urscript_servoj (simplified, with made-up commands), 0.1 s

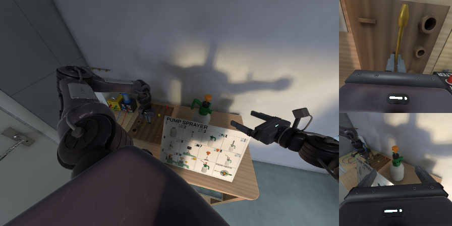R joints 104 40 -118 106 0 11 -89, 536 75 347, 25 89 -37, 96 -27 0, 110. L joints 100 90 -131 91 -59 -1 124, 334 542 62, 0 0 -100, -55 83 0, 6. Torso joints 844. Base. Head 48 48. Camera 107 61 713, 44 50 -75, 75 -67 0
right: servoj([1.8175, 0.6897, -2.0648, 1.8456, 0.0022, 0.1954, -1.5466])
right: rq_move(0)
left: servoj([1.7506, 1.5759, -2.2878, 1.5886, -1.0313, -0.0103, 2.1689])
left: rq_move(240)
set_torso([0.844])
set_base([0.000, 0.000, 0.0000])
set_head([0.8425, 0.8395])

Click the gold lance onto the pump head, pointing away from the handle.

right: servoj([1.8166, 0.6872, -2.0643, 1.8421, 0.0020, 0.1965, -1.5456])
left: servoj([1.7448, 1.5672, -2.2924, 1.5806, -1.0220, -0.0035, 2.1704])
left: rq_move(247)
set_base([0.000, 0.000, -0.0003])
set_head([0.8404, 0.8388])
